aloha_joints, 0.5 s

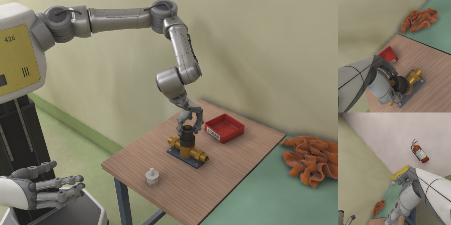R joints 32 35 -15 90 -83 40 -151, 677 -86 1129, -2 98 -18, 99 4 11, 104, tips 9 -10 133, 25 112 135, 7 113 135, -11 113 131. L joints 61 75 -71 96 -113 89 -59, 563 425 917, -3 -20 -98, -11 -97 20, 49, tips 13 -18 134, 26 -83 136, 7 -83 135, -11 -43 71. Torso joints 754. Base. Camera 1276 -285 1665, -63 55 -55, 67 74 -3
[1.069, 1.313, -1.245, 1.681, -1.978, 1.546, -1.033, 0.47, 0.013, -0.018, 0.134, 0.026, -0.083, 0.136, 0.007, -0.083, 0.135, -0.011, -0.043, 0.071, 0.563, 0.603, -0.260, 1.571, -1.455, 0.690, -2.628, 1.00, 0.009, -0.010, 0.133, 0.025, 0.112, 0.135, 0.007, 0.113, 0.135, -0.011, 0.113, 0.131, 0.754, 0.000, 0.000, 0.000]

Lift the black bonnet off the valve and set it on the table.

[1.004, 1.476, -1.258, 1.757, -1.943, 0.977, -2.145, 0.47, 0.013, -0.018, 0.134, 0.026, -0.084, 0.136, 0.007, -0.084, 0.135, -0.011, -0.044, 0.071, 0.564, 0.603, -0.261, 1.569, -1.455, 0.690, -2.628, 1.00, 0.009, -0.010, 0.133, 0.025, 0.112, 0.135, 0.007, 0.113, 0.135, -0.011, 0.113, 0.131, 0.754, 0.000, 0.000, 0.000]
